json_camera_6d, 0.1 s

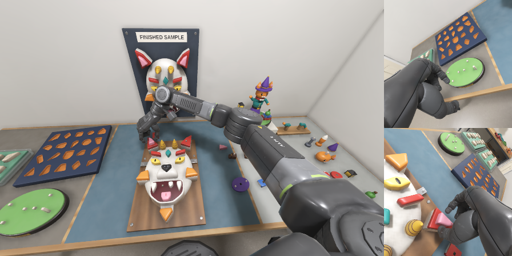R -189 53 626, -2 73 68, -89 30 -35, 17, tips 15 24 124, 16 69 125, 6 44 73, -10 41 64, -22 39 57. L -488 222 227, -1 74 68, 35 64 -69, 24, tips 15 -20 124, 15 -74 125, 6 -44 74, -10 -40 66, -21 -39 59. Base. Camera 549, 2 -74 -68
{"right": {"position": [-0.189, 0.053, 0.626], "rotation": [0.454, 0.616, -0.644, -0.891, 0.295, -0.346], "gripper": 0.017, "thumb": [0.015, 0.024, 0.124], "index": [0.016, 0.069, 0.125], "middle": [0.006, 0.044, 0.073], "ring": [-0.010, 0.041, 0.064], "little": [-0.022, 0.039, 0.057]}, "left": {"position": [-0.488, 0.222, 0.227], "rotation": [0.937, -0.226, 0.265, 0.349, 0.639, -0.686], "gripper": 0.024, "thumb": [0.015, -0.020, 0.124], "index": [0.015, -0.074, 0.125], "middle": [0.006, -0.044, 0.074], "ring": [-0.010, -0.040, 0.066], "little": [-0.021, -0.039, 0.059]}, "base": [0.000, 0.000, 0.000]}

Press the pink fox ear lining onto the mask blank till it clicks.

{"right": {"position": [-0.188, 0.046, 0.619], "rotation": [0.454, 0.615, -0.645, -0.891, 0.295, -0.345], "gripper": 0.011, "thumb": [0.015, 0.028, 0.124], "index": [0.015, 0.064, 0.125], "middle": [0.006, 0.044, 0.073], "ring": [-0.010, 0.040, 0.066], "little": [-0.021, 0.039, 0.060]}, "left": {"position": [-0.488, 0.222, 0.226], "rotation": [0.937, -0.226, 0.266, 0.349, 0.639, -0.685], "gripper": 0.024, "thumb": [0.015, -0.019, 0.124], "index": [0.016, -0.074, 0.125], "middle": [0.006, -0.044, 0.075], "ring": [-0.010, -0.040, 0.065], "little": [-0.021, -0.039, 0.059]}, "base": [0.000, 0.000, 0.000]}
